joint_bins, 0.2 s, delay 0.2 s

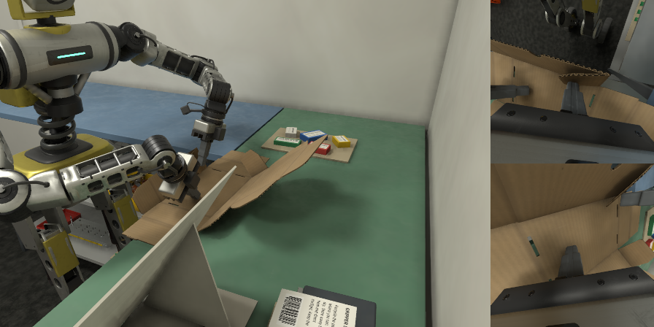R joints 44 14 -65 91 65 -68 55, 388 94 16, -5 58 -81, -9 81 59, 0. L joints 25 63 -40 122 81 -83 52, 316 215 45, -10 -33 -94, -12 94 -32, 0. Torso joints 457. Base. Camera 943 -540 511, -48 76 -44, 85 53 0

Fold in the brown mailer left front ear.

128 128 128 128 128 128 128 0 121 143 143 115 151 146 99 0 128 128 128 128
